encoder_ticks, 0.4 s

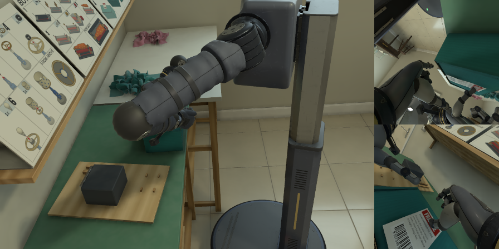R joints 15 21 -37 104 -132 44 155, 485 21 126, 23 36 -91, 48 77 43, 37, tips 11 13 123, 15 84 126, 6 44 74, -10 41 66, -21 39 59. L joints 69 51 -123 120 27 3 -103, 357 29 139, 55 -83 -10, 64 34 69, 74, tips 15 9 124, 16 -117 119, 6 -43 74, -10 -40 66, -22 -39 59. Torso joints 825. Base. Camera -120 1063 881, 32 -75 -58, -94 -33 -9
2215,2283,1627,3236,546,2548,3815,37,11,13,123,15,84,126,6,44,74,-10,41,66,-21,39,59,2837,2630,648,3412,2357,2078,872,74,15,9,124,16,-117,119,6,-43,74,-10,-40,66,-22,-39,59,825,0,0,2048

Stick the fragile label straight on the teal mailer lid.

2133,2283,1671,3296,531,2568,3786,48,15,1,124,15,84,126,6,44,74,-10,41,67,-21,39,59,2654,2779,761,3472,2384,2145,852,72,15,12,123,15,-106,124,6,-43,74,-10,-40,66,-21,-39,59,825,0,0,2048
